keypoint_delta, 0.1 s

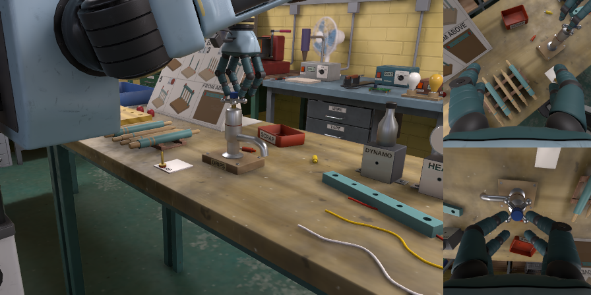R 43 136 882, 0 100 0, -73 0 68, 26, tips 19 -21 131, 19 21 131, -19 20 131, -19 -21 131. L -162 60 1028, 59 81 5, 9 0 -100, 112, tips 19 66 131, 19 -66 131, -19 -66 131, -19 66 131. Base. Camera 1174, 0 30 95, 100 -1 0

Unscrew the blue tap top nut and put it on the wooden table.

R501501499493500499506500499t500500500i500500500m500500500r500501499 L500500500 B500500500
